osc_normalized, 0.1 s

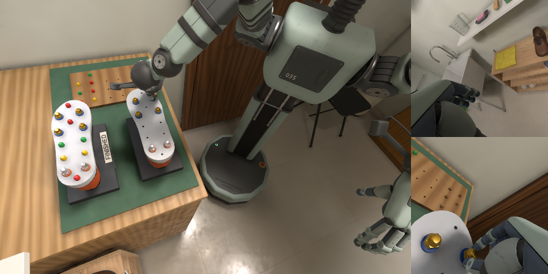R 341 -435 193, 0 0 -100, -94 -35 0, 4, tips 12 28 104, 13 52 106, 5 38 53, -9 36 46. L 546 136 379, 0 0 -100, -100 0 0, 81, tips 13 10 103, 18 -89 104, 3 -89 105, -11 -90 102. Base. Camera 750 -158 737, -53 -8 -84, -38 91 15

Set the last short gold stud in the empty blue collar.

[0.000, 0.000, 0.000, -0.001, 0.003, -0.320, 1.00, 0.000, 0.000, 0.000, 0.000, 0.000, 0.000, 0.000, 0.000, 0.000, 0.000, 0.000, 0.000, 0.000, 0.000, 0.000, 0.000, 0.000, 0.000, -1.00, 0.000, 0.000, 0.000, 0.000, 0.000, 0.000, 0.000, 0.000, 0.000, 0.000, 0.000, 0.000, 0.000, 0.000, 0.000]
